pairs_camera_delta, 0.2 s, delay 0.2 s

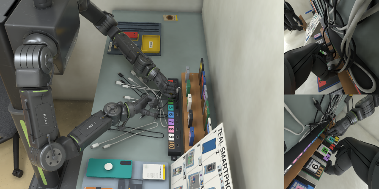R 73 61 1356, 97 26 -5, 22 -69 69, 13, tips 14 21 91, 14 58 91, 5 37 63, -9 34 55, -18 32 50. L 158 -13 1504, 94 27 22, 3 -69 72, 4, tips 13 -27 91, 19 -48 93, 6 -38 53, -9 -36 48, -18 -35 43. Base. Camera 1109, 0 -71 -71

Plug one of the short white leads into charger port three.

R: position x=+0 y=+0 z=+0 grip=+1 thumb thumb_x=+0 thumb_y=-1 thumb_z=+0 index index_x=+0 index_y=+0 index_z=+0 middle middle_x=+0 middle_y=+0 middle_z=+0 ring ring_x=+0 ring_y=+0 ring_z=+0 little little_x=+0 little_y=+0 little_z=+0 | L: position x=+0 y=+1 z=+5 rotation rx=+0.0 ry=-1.6 rz=-1.4 grip=-4 thumb thumb_x=+3 thumb_y=-17 thumb_z=-9 index index_x=+0 index_y=+16 index_z=-11 middle middle_x=+0 middle_y=+0 middle_z=+0 ring ring_x=+0 ring_y=-1 ring_z=-1 little little_x=+0 little_y=+0 little_z=-1 | base forward=+0 left=+0 turn_left=+0.0
